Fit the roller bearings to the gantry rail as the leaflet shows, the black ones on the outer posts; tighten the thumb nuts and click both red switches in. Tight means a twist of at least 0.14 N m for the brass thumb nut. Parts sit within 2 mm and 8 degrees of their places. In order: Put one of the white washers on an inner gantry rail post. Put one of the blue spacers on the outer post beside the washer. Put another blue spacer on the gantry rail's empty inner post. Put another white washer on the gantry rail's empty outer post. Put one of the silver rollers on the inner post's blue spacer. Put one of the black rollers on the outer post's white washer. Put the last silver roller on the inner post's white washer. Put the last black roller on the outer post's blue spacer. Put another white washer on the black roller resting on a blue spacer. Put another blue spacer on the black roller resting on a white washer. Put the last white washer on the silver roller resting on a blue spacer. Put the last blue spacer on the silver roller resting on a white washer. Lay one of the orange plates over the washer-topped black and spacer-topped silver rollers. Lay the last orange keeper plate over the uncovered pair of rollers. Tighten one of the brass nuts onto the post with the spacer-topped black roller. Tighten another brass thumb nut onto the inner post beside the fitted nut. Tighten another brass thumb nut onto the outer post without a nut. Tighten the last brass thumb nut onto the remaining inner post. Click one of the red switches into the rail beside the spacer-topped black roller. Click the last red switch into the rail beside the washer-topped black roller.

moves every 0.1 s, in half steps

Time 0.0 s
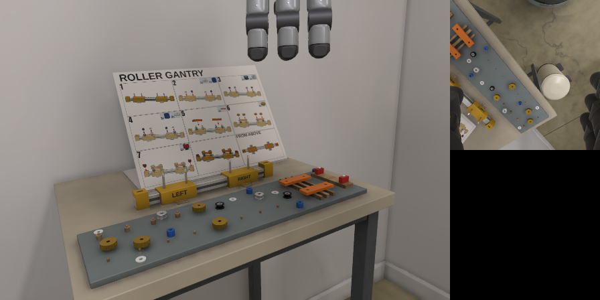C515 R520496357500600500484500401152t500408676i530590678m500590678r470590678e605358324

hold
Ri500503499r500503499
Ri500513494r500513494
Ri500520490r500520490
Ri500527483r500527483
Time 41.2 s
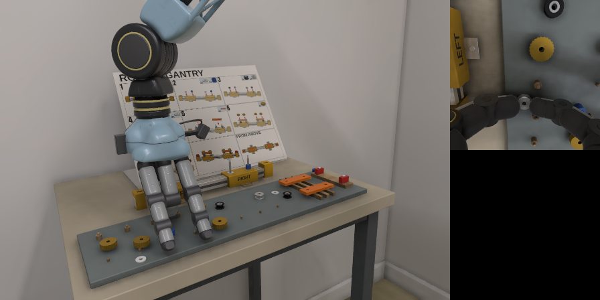C515 R468564384499600500548500412010t500482658i530620661m500515660r470624658e556424361

R501478504t500502499i500498502m500497499r500494505
R504458513500502497500i500498501
R510448540i500498501r500494505
R516452570500500500500i500498501r500494504
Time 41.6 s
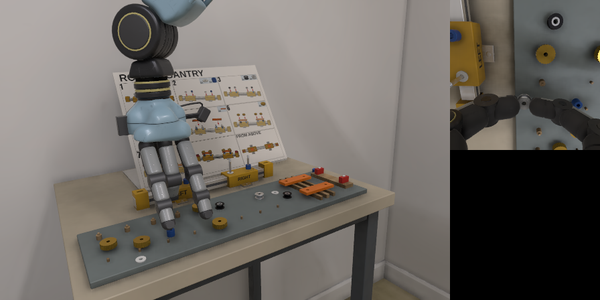C515 R469557387500600500547500412010t500482658i530617663m500515660r470618663e558421361

R523458588i500494504r500496503
R523462591
R519468584r500497502
R518476574
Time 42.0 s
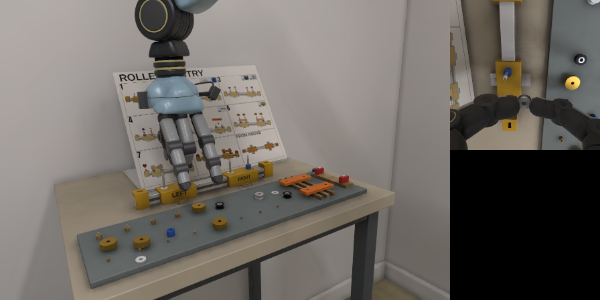C515 R474548407500600500547500412010t500482658i530612667m500515660r470612667e564420369

R515488557
R510498534
R504502516
R501500504
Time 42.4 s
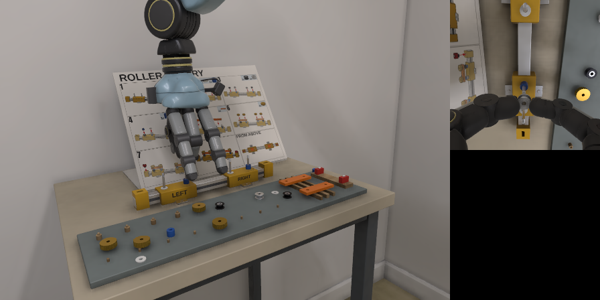C515 R476548414500600500547500412010t500482658i530611667m500515660r470611668e567422372

hold
hold
R500506500
R500512500
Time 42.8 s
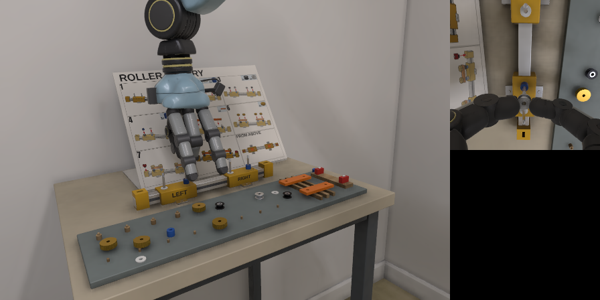C515 R476548414500600500547500412010t500482658i530611667m500515660r470611668e566422372

R500516500
R500514500
R500512500
R500510500
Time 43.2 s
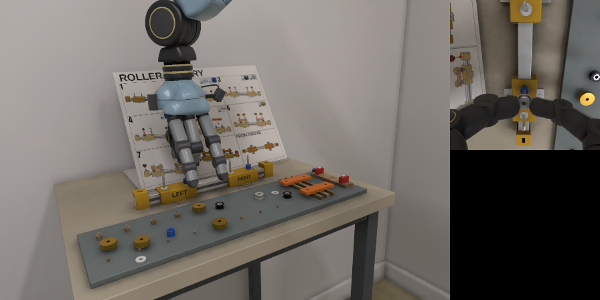C515 R476551414500600500547500412010t500482658i530611667m500515660r470611668e566424373

R499514499
R500518500
R500522500
R500520500
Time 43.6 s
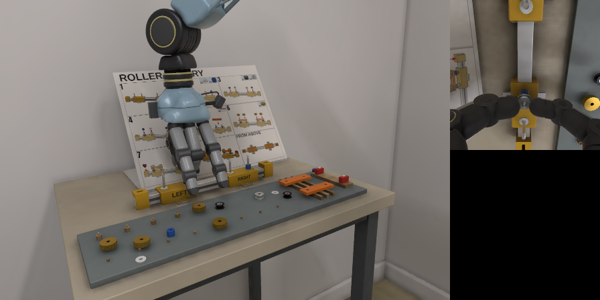C515 R476555414500600500547500412010t500482658i530611667m500515660r470611668e565426373

R501514499
R501510499
hold
R500502500
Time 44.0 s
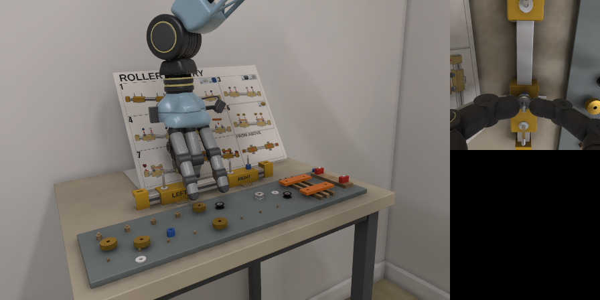C515 R476557414500600500547500412010t500482658i530611667m500515660r470611668e564428373

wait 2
Rt500501499m500498499
Rt500500501m500499500
Rt500499500m500501500
hold
Rt500498500m500502500
Rt500498500i500505496m500503500r500506496
Ri500509493r500509493
Ri500510493r500510492
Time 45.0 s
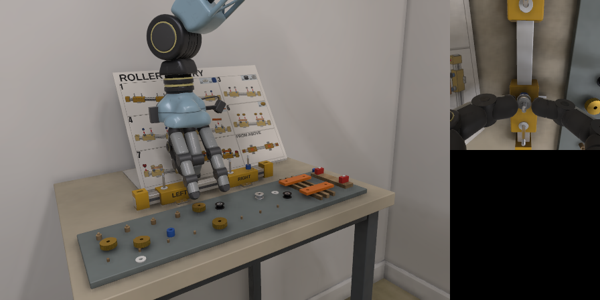C515 R476557414500600500547500412015t500480658i530618662m500518660r470617663e564428373

R500486500i500507495r500508494
R500462500i500504497r500505496
R512456483i500502498
R535472456r500501499
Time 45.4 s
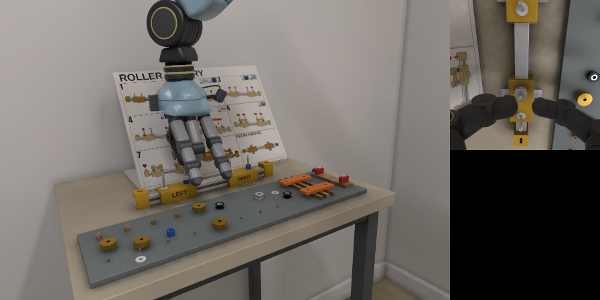C515 R477551412500600500547500412015t500479658i530623659m500518660r470624658e566423372

R554498432
R559514425i500503497r500501499
R557524427
R553528434
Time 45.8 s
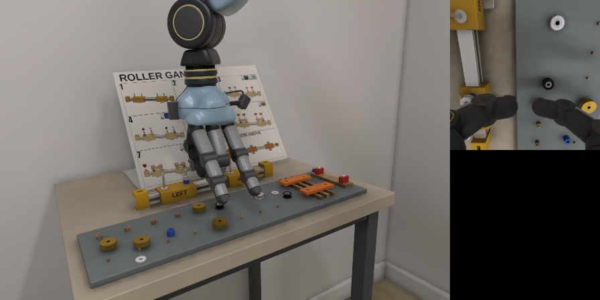C515 R489554397500600501547501412016t500479658i530622659m500518660r470625657e571410368

R541528450
R525528471
R510522488
hold
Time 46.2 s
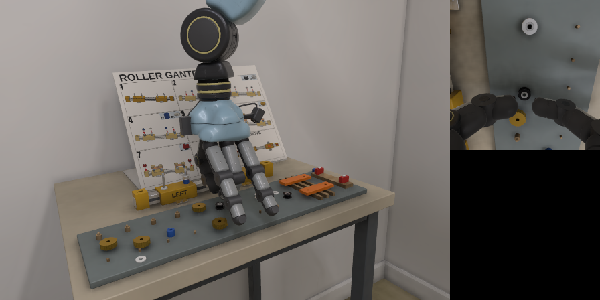C515 R494559391500600500547500412016t500479658i530622659m500518660r470625657e571408367

hold
hold
hold
R500512500
R500522500
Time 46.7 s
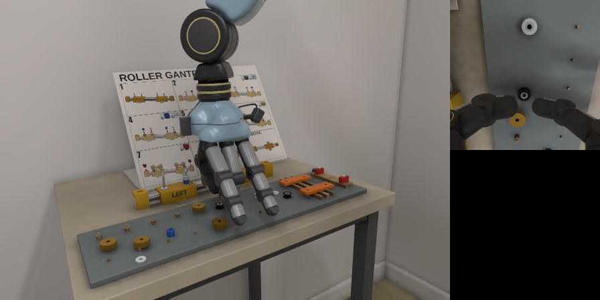C515 R494560391500600500547500412016t500479658i530622659m500518660r470625657e570409367

R500526500
R500520500
R500512500
hold
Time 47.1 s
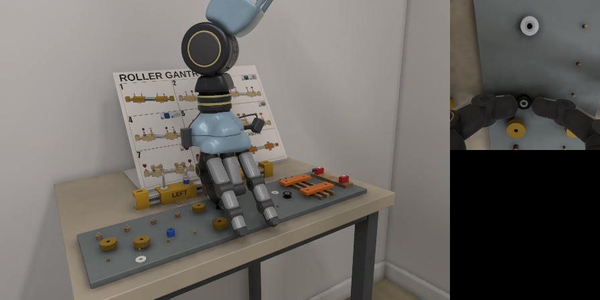C515 R494564391500600500547500412016t500479658i530622659m500518660r470625657e569412368

hold
hold
Rt500504500i500502498m500496500
Rt500505500m500495500
Rt500505500m500495500
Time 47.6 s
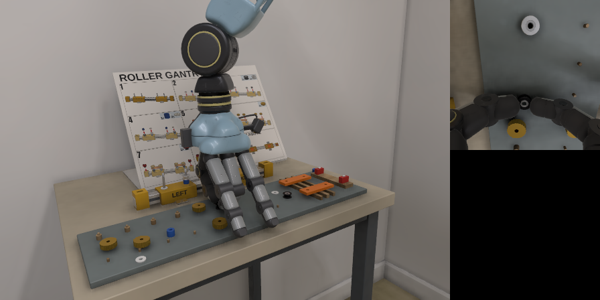C515 R494564391500600500547500412010t500482659i530621660m500516661r470625657e569412368

Rt500500499m500499499
Rt500501498i500501499m500496497r500497503
Ri500499501m500497498r500493506
R499488501500502500500t500502499i500498502m500497499
R493466504i500498502
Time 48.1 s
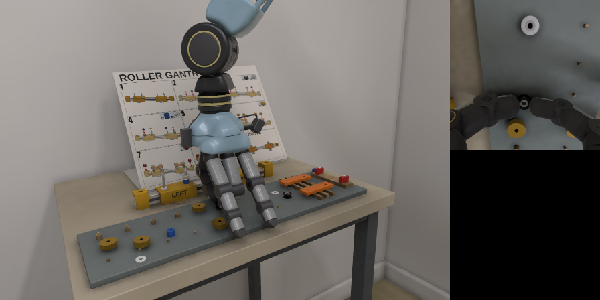C515 R494564391500600500547500412010t500482658i530619662m500515660r470619662e569411368

R474450513500506500500r500495504
R448450529500510500500i500498501r500495504
R424458541499512499500
R414464548499512499500
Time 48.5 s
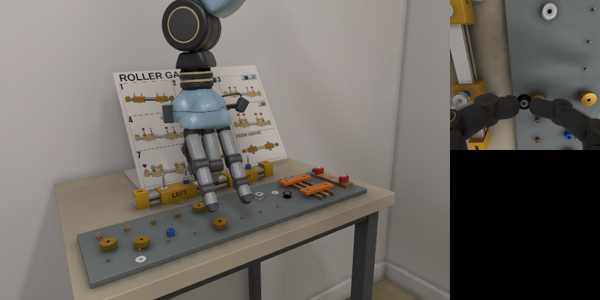C515 R484553397500600500541500409010t500482658i530613666m500515660r470614666e568412367

R415468547500512500500
R422470543501512501500
R437480535501508501500
R457492524501506501500
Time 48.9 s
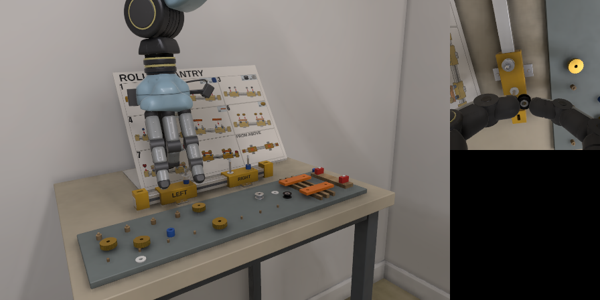C515 R468547406501600499534499406010t500482658i530611668m500515660r470613666e561424367

R477502513
R491502505
hold
hold
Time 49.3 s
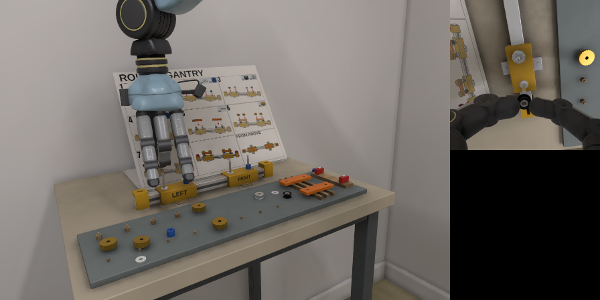C515 R465547408500600499532499405010t500482658i530611668m500515660r470613666e559427367

R500500500
R500504500
R500510500
R500514500
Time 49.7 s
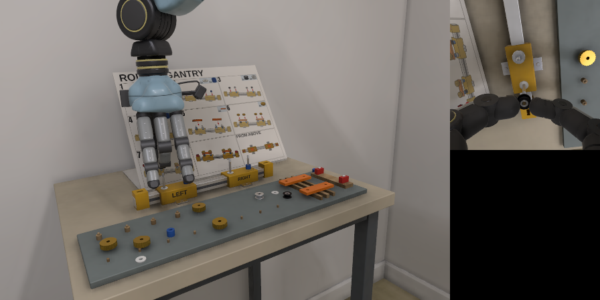C515 R465548408500600500532500405010t500482658i530611668m500515660r470613666e559427367

R500514500
R501512499
R501512499
R500514500
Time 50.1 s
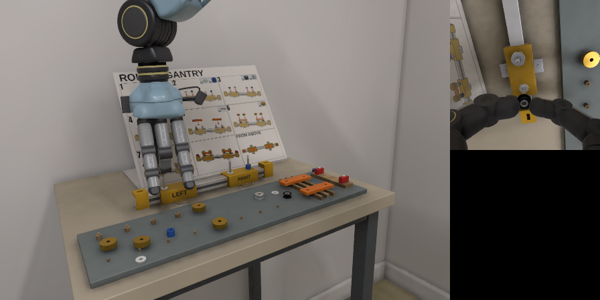C515 R465551408500600500532500405010t500482658i530611668m500515660r470613666e558429367

R500516500
R500518500
R500518500
R500520500
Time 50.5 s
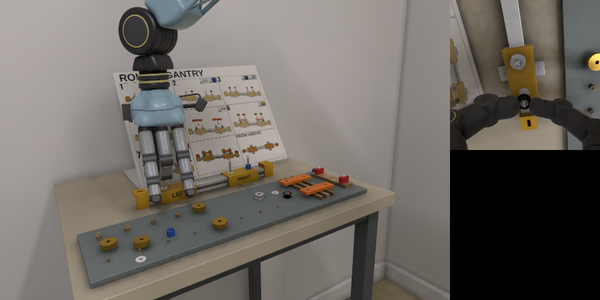C515 R465555408500600499532500405010t500482658i530611668m500515660r470613666e557431368

R500520500
R501518499
R501514499
R500508500
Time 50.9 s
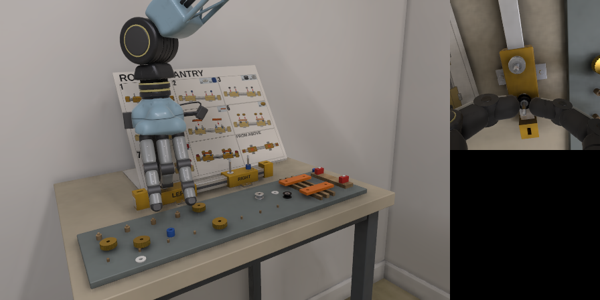C515 R465559408500600500532500405010t500482658i530611668m500515660r470613666e557434368

hold
hold
hold
Ri500504497m500498499
Rt500501500i500502499m500499500
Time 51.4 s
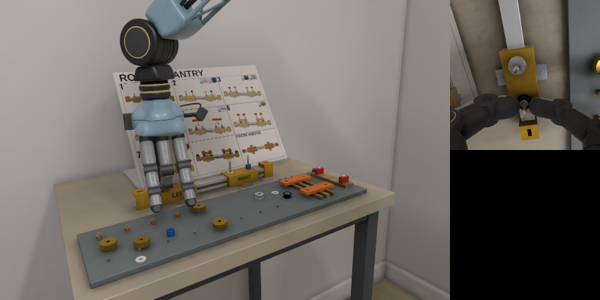C515 R465559408500600500532500405010t500482658i530611668m500515660r470613666e557434368

Rt500499500i500501500m500501500
hold
Rt500498500m500502500
Rt500497500i500503498m500503500r500503498
Rt500498500i500508494r500507495
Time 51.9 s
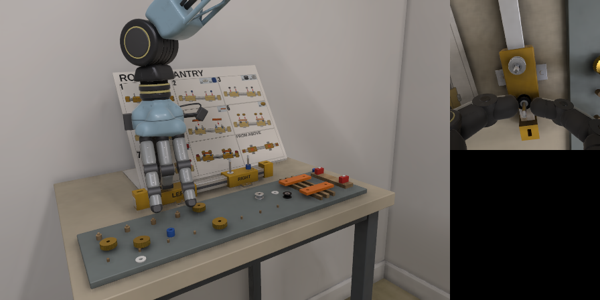C515 R465559408500600500532500405013t500480658i530612668m500517660r470614666e557434368

Rr500508493
R500496497i500507495
R499474499i500506495r500505496
R504452499i500505495r500508493
